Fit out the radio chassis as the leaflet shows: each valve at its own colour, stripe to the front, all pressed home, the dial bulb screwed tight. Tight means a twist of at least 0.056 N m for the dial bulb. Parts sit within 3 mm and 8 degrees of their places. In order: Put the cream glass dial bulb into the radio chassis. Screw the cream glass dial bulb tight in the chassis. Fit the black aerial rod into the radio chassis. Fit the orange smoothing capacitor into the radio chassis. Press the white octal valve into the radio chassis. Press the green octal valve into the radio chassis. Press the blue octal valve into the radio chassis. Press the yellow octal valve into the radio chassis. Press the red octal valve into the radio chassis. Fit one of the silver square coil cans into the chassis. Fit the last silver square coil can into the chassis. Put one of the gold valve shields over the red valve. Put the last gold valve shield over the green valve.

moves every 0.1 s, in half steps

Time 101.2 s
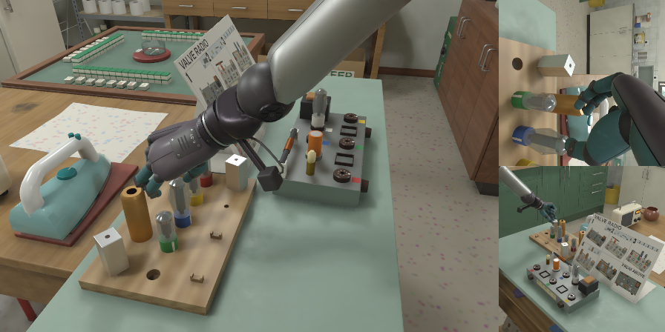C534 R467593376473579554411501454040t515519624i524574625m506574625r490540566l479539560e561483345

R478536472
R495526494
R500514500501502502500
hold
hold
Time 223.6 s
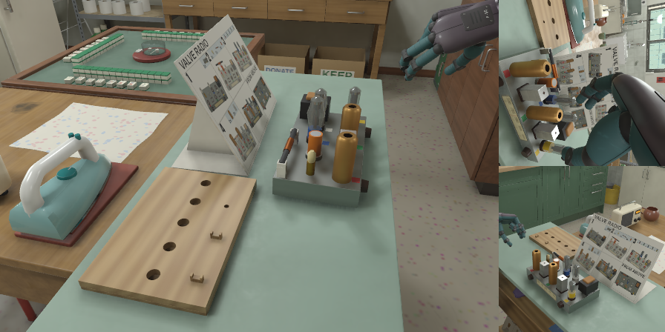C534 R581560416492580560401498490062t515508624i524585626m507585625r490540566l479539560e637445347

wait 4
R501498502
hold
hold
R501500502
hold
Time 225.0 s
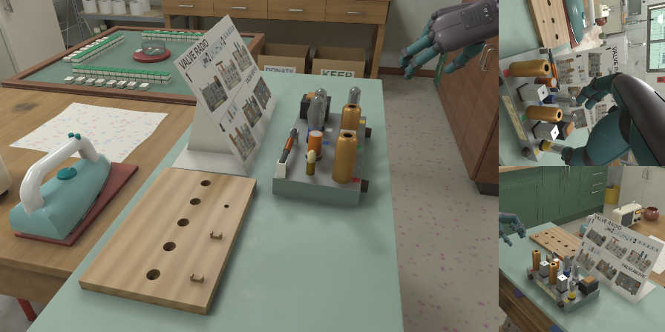C534 R580560416493580560400498490062t515508624i524585626m507585625r490540566l479539560e637445347

hold
hold
hold
hold
hold
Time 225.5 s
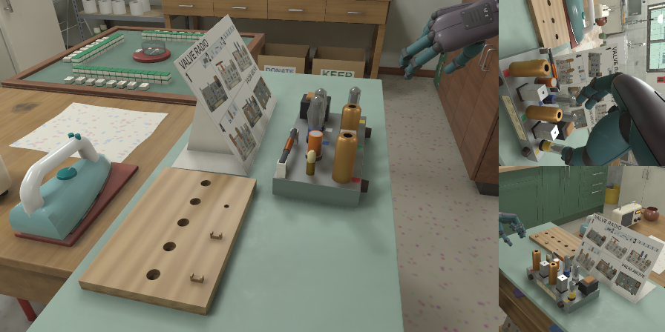C534 R580560416493580560400498490062t515508624i524585626m507585625r490540566l479539560e637445347

done
